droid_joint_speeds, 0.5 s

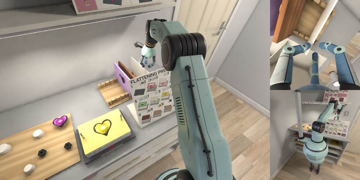R joints 20 44 56 6 66 64, 641 -215 1068, 16 1 -99, 8 -100 0, 27, tips 0 -21 146, 19 11 147, -19 11 147. Torso joints 308. Base. Head -27 46. Camera 40 174 1561, 62 -31 -72, -45 -89 0

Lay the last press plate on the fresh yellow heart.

[-0.07, 0.40, -0.60, -0.01, 0.20, 0.07, 0.81, 0.000, 0.000, 0.000, 0.000, 0.000, 0.000, 0.000, 0.000, 0.000, 0.000, 0.000, -0.001, 0.000, 0.00, 0.00]
